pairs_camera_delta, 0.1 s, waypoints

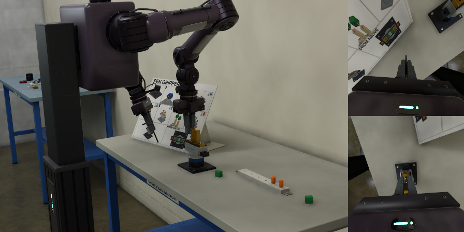R 59 54 1956, 4 97 22, 88 -14 45, 9. L -91 50 2124, 38 92 12, -22 22 -95, 5. Base. Camera 621, -5 -97 -22

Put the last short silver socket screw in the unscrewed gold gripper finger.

R: position x=+0 y=+7 z=+1 rotation rx=-0.2 ry=+0.7 rz=+0.0 grip=-9 | L: position x=+0 y=+0 z=+0 rotation rx=+0.1 ry=+0.0 rz=+0.0 grip=-4 | base forward=+0 left=+0 turn_left=+0.0
